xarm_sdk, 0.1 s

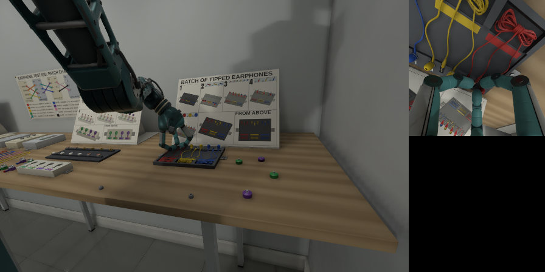R 233 491 18, 13 21 -97, -84 54 0, 15, tips 0 -15 136, 14 8 137, -14 8 137. Base. Camera 195 -172 255, 20 93 -30, 97 -24 -10
arm.set_servo_cartesian([232.9, 490.5, 18.1, 179.7, 14.2, -122.5])
arm.set_gripper_position(89)
arm.move_thumb(0.0, -15.5, 136.2)
arm.move_index(13.8, 8.0, 136.8)
arm.move_middle(-14.5, 8.4, 136.5)
base.move(0.0, 0.0, 0.0)

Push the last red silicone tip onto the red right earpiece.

arm.set_servo_cartesian([230.0, 491.5, 26.8, 180.0, 11.2, -121.9])
arm.set_gripper_position(63)
arm.move_thumb(0.0, -11.5, 137.2)
arm.move_index(9.8, 6.0, 136.8)
arm.move_middle(-11.5, 6.4, 137.5)
